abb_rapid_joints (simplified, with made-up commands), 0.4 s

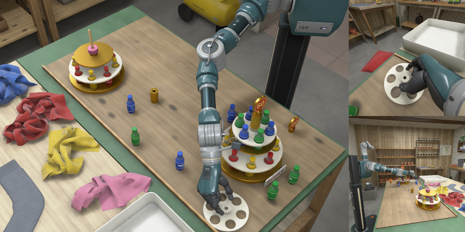R joints 71 39 -77 45 -94 32 -140, 793 -291 45, 26 51 -82, 89 -45 0, 29, tips 15 16 124, 15 77 126, 7 44 74, -10 40 66, -21 39 59. Torso joints 618. Base. Camera 1482 -382 1193, -67 -7 -74, -10 100 0
MoveAbsJ [71.4,38.5,-76.6,44.7,-94.1,31.8,-140.1], v10, fine, tool0;
g_MoveTo 29.2;
Set_thumb [15.1,16.1,124.4];
Set_index [14.8,76.9,125.8];
Set_middle [6.6,43.8,73.9];
Set_ring [-9.8,39.8,65.8];
Set_little [-20.9,39.0,59.4];
Set_torso [618.0];
Set_base [0.0,0.0,0.0];

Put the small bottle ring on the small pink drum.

MoveAbsJ [70.0,37.6,-76.0,42.9,-93.1,30.6,-142.1], v40, fine, tool0;
g_MoveTo 17.2;
Set_thumb [15.2,23.3,124.4];
Set_index [14.9,65.4,125.9];
Set_middle [6.6,43.9,73.4];
Set_little [-20.7,39.0,59.6];
Set_base [0.0,-0.1,0.0];
